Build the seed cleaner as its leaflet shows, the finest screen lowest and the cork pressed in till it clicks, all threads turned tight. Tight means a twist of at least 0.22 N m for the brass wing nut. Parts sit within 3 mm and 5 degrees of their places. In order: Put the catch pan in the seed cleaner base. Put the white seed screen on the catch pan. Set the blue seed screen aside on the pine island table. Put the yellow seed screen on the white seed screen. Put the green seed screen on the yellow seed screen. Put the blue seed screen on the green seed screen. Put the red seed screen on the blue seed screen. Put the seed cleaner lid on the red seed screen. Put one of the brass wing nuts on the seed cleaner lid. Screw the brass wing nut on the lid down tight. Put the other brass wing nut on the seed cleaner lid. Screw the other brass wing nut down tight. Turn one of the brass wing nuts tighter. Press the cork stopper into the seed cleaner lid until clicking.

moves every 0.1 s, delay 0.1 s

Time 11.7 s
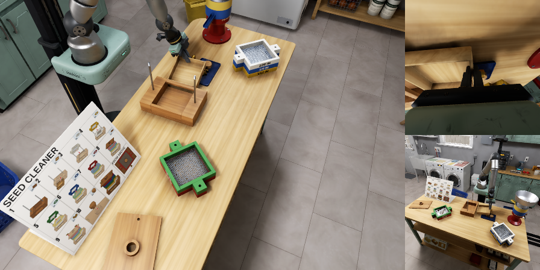C555 R488750537544590500529486595004e427614541

R504499496
R503499495
R501500496
R499500496
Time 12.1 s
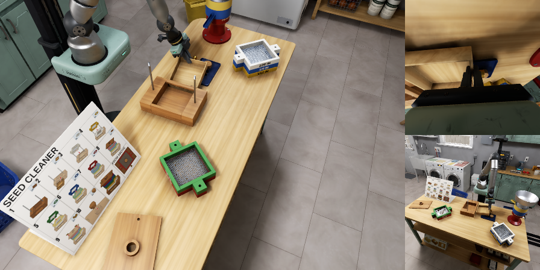C555 R490750535544590499529486595004e427614540

hold
R499498498
R499497498
R499497498
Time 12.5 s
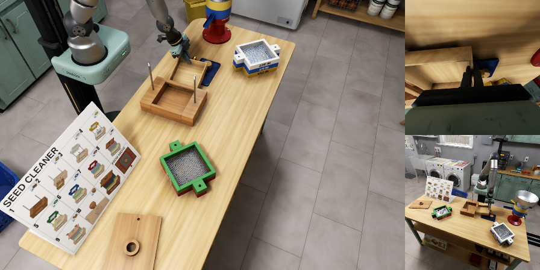C555 R489749534544590499529486595004e427614539

R499498499
R498499499499500500500
R497500498498500500500
R497501497498500501500
